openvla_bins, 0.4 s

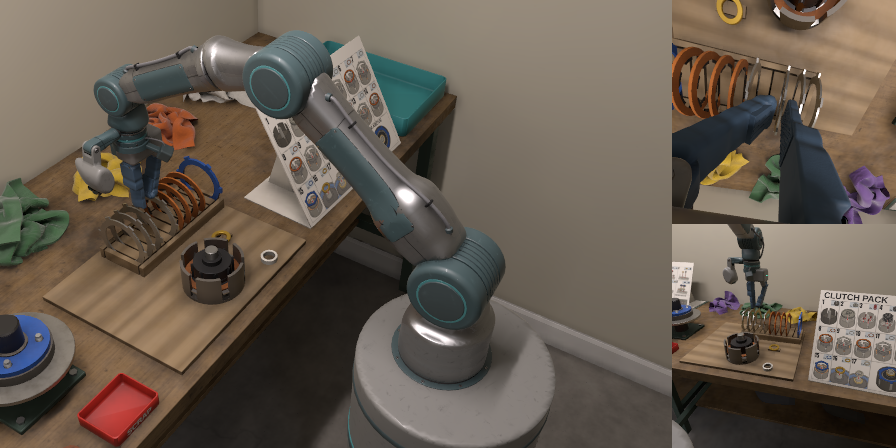R -390 -49 1487, -4 76 64, -56 52 -65, 11. Base. Camera 1108, 5 -76 -65

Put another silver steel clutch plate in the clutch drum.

117 130 134 129 121 122 31 128 128 128
